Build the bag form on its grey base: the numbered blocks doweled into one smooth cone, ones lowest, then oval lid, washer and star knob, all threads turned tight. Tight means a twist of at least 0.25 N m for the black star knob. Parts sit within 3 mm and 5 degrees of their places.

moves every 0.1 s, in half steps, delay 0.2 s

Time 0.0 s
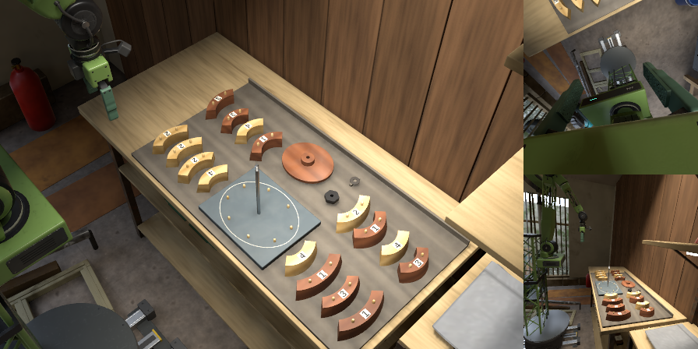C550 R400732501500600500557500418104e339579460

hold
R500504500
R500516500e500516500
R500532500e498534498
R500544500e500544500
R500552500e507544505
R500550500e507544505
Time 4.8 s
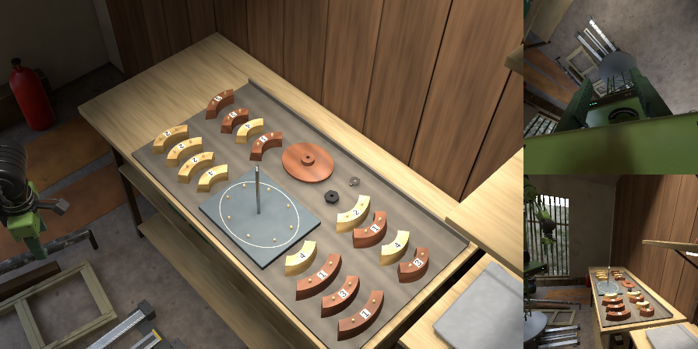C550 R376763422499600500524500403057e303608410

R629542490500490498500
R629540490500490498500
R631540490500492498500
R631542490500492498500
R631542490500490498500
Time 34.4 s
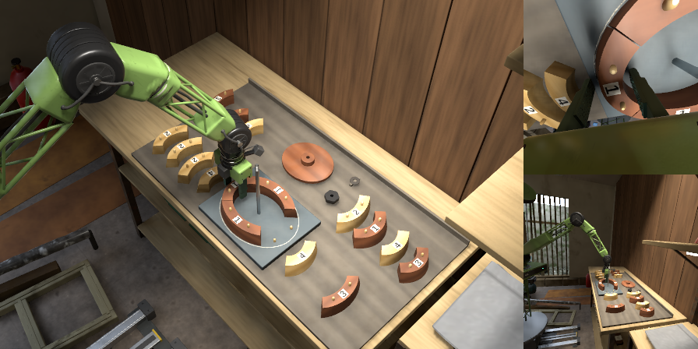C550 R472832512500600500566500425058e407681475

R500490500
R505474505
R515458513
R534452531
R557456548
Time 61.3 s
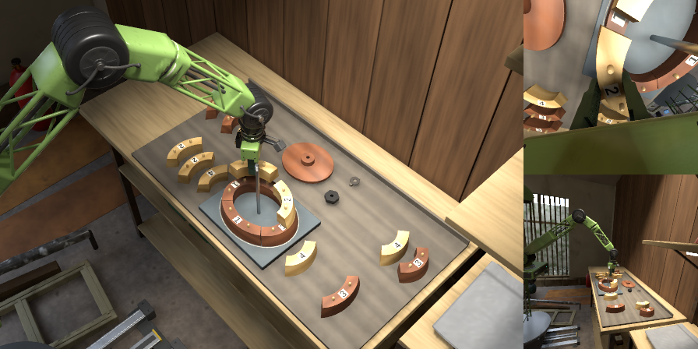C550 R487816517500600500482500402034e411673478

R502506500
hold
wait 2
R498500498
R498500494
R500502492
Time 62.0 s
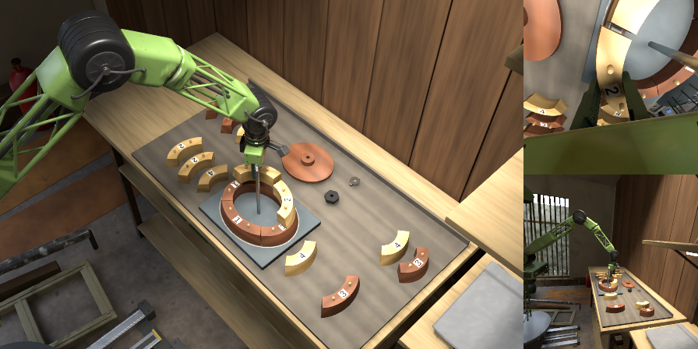C550 R489818515500600500479499402034e413676478

R500506494
R498510496502502500500
R498510498
R500510498500500498500
R500512500
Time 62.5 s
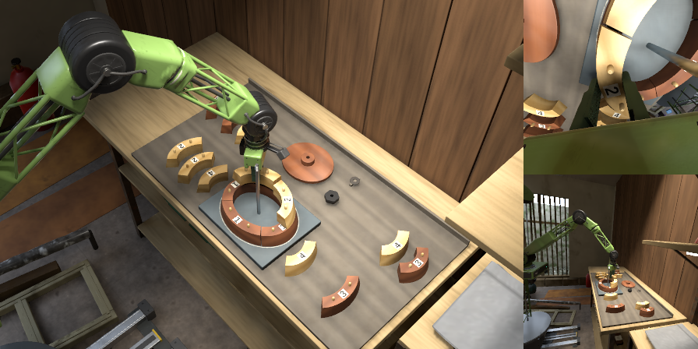C550 R489819514500600500479500402034e414676477

R498512500
R500510500
R500510500
R500510500
R500512500
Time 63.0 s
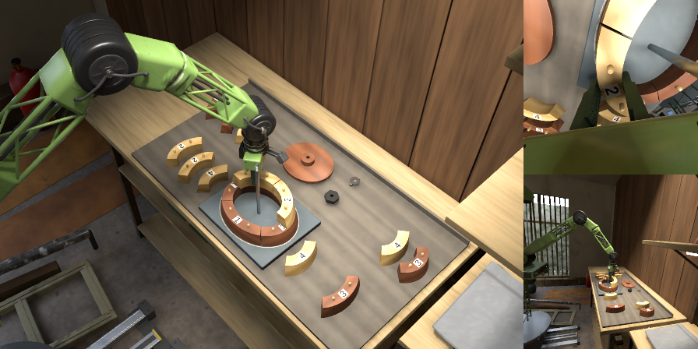C550 R488822514501600500479500402034e415677477

R500500500
hold
hold
hold
hold
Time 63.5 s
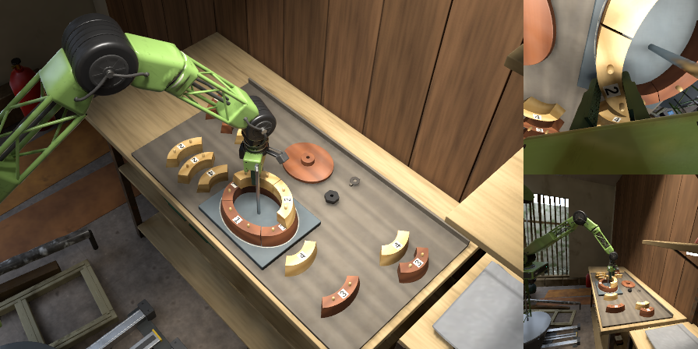C550 R488822514501600500479500402034e415677477

hold
R500502500500500500524
R500500500
hold
hold
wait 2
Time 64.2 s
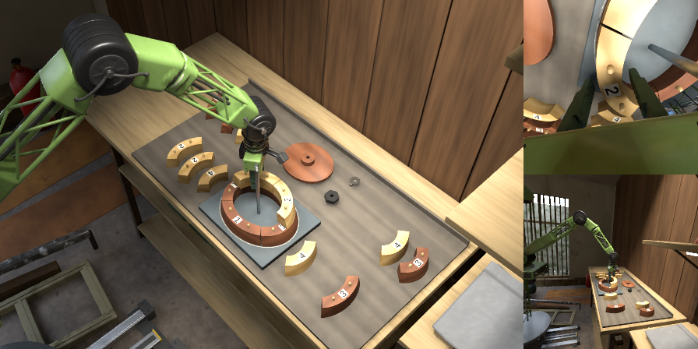C550 R488822514501600500479500402058e415677477

hold
R500496500
R500490500
R496474502500498500500
R490460508500496502500
R476444518500490500500
R459440531500482500500
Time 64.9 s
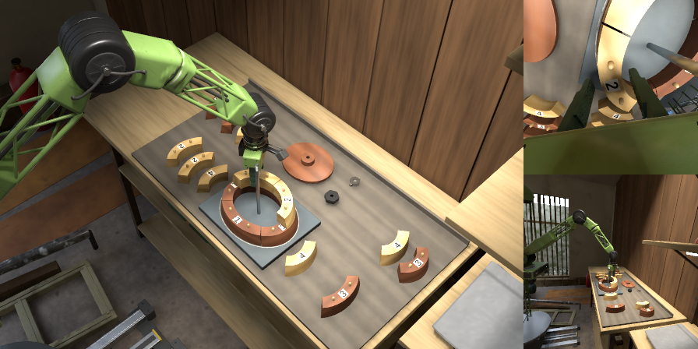C550 R488818514500600500480500402058e413676477

R433452547500470500500
R417474561500462500500
R405498568500458500500
R399514572500456500500
R397526574498456502500
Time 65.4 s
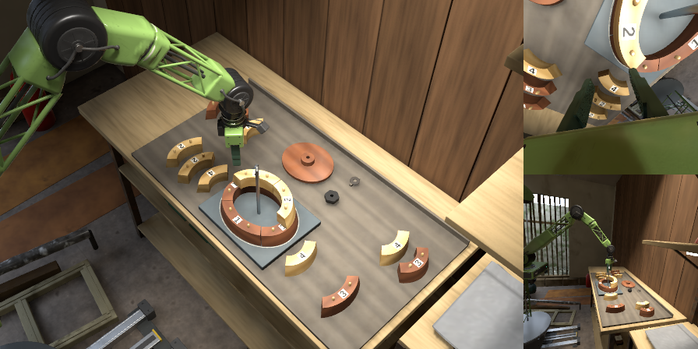C550 R472807526501600500505500400058e401665481

R397530574498456502500
R399530574500456500500
R403532570502456500500
R413536562500460500500
R429540551500468502500
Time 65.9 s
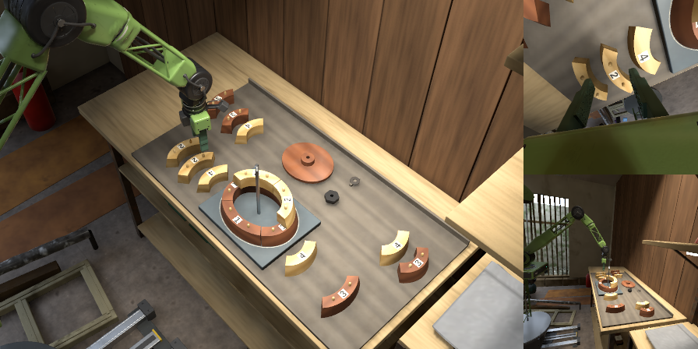C550 R444814545501600500545500411058e388662496

R451540535500480502500
R474536520500488500500
R488526508
R496514502
hold
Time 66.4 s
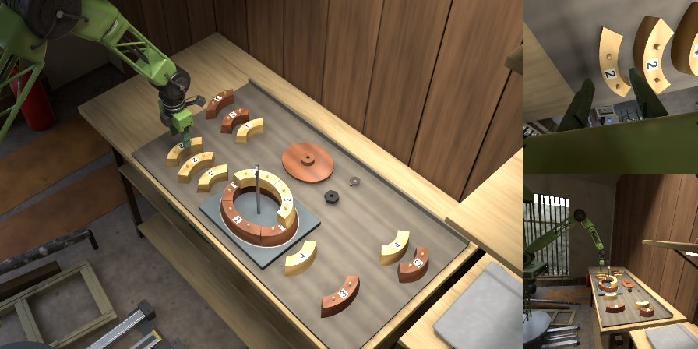C550 R430824555501600500564499423058e382666508

hold
hold
R502514500
R502530500
R500544500500500502500
R500544500
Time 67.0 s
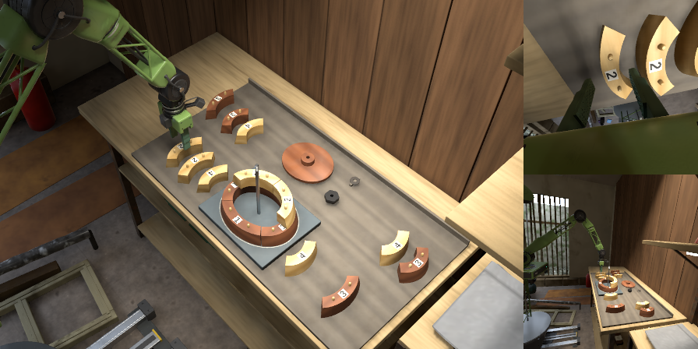C550 R429826555501600500563500423058e383668509

R500536502
R500524502
R500510500
hold
hold
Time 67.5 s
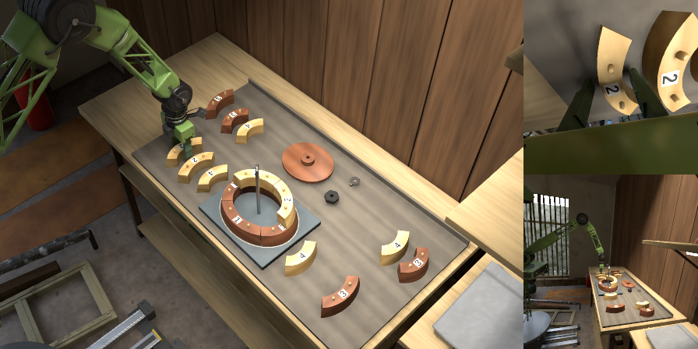C550 R429836555500600500563500423058e387674513

R500500500
R500500500500500500462
hold
hold
hold
hold
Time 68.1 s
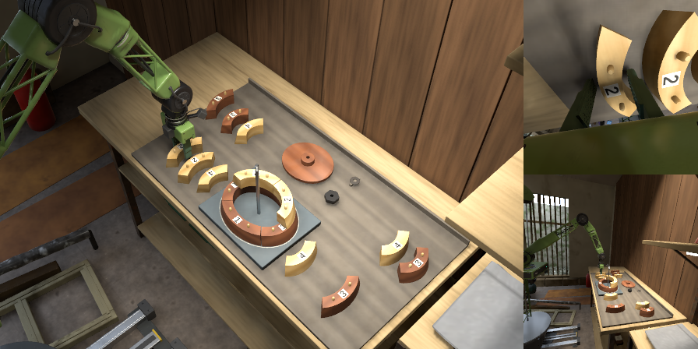C550 R429837555500600500563500423046e387675513

hold
hold
R500496500
R500488500
R502468496500498500500
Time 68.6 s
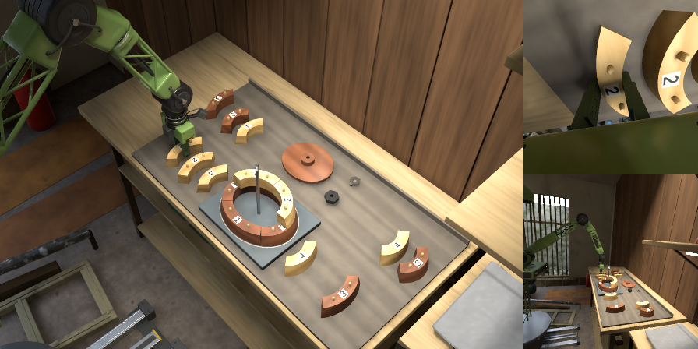C550 R430837555500600500563500423034e387675513

R506448490500494500500
R516430472500482500500
R527424454500468500500
R537434429500452500500
R546452409500440500500
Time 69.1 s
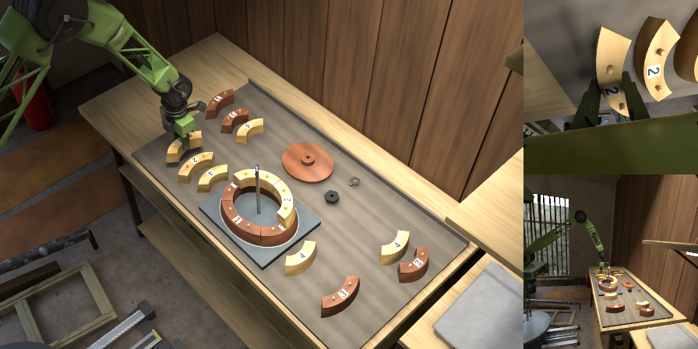C550 R431826553500600500568500427034e384668507

R546472397500436500500
R542482397500434500500
R540490397500434500500
R538492395500434500500
R536490395500434498500
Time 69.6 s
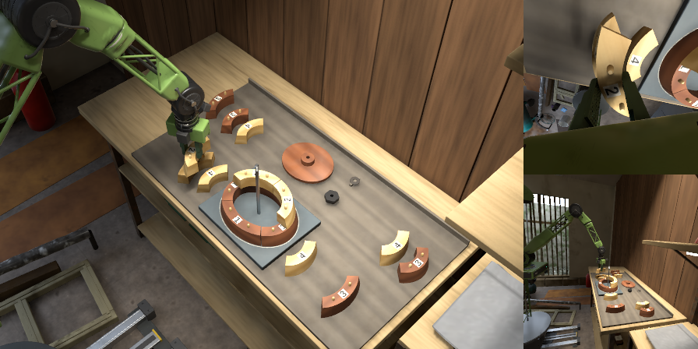C550 R443815529500600501596500472034e388658488

R536490399498434498500
R538492401498436500500
R544494403498436500500
R554494407500434500500
R562496413500434500500
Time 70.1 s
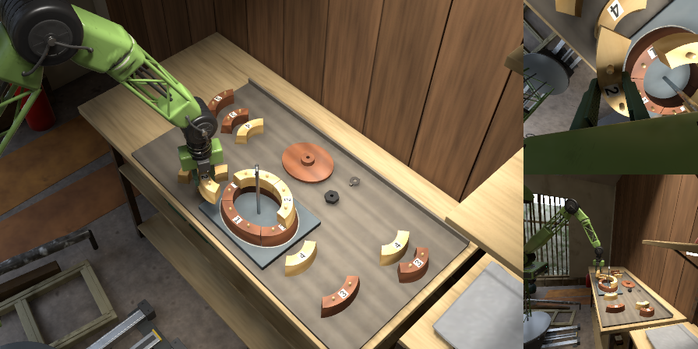C550 R453813501500600500595500533034e395654471

R573498421500434498500
R583498431500432498500
R591502444500434498500
R593512456500438500500
R579520467500448500500
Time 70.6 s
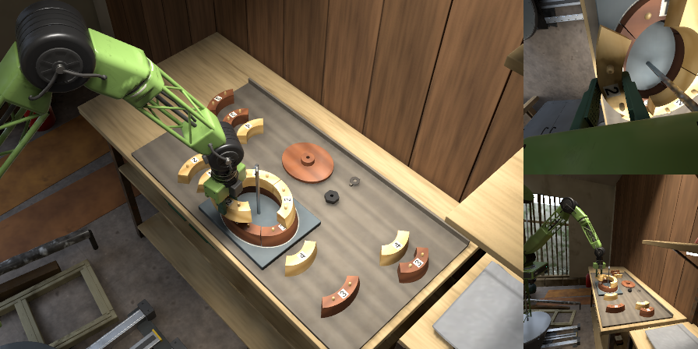C550 R471811479500600501558500582034e405657455

R552528481500466498500
R528526490500482498500
R512516498
R502508500
R498502502
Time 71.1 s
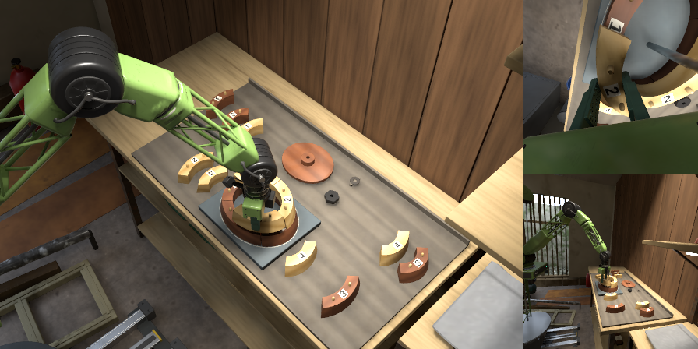C550 R489817471499600501522500598034e416667450

hold
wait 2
R500500502
R500500504
R500502506
R500506506
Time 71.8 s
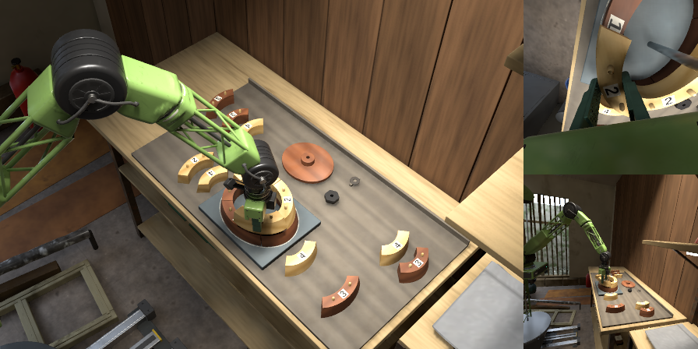C550 R489818471500600501521500598034e416667451

R500508504
R500510502
R500510500
R502510500
R500510500
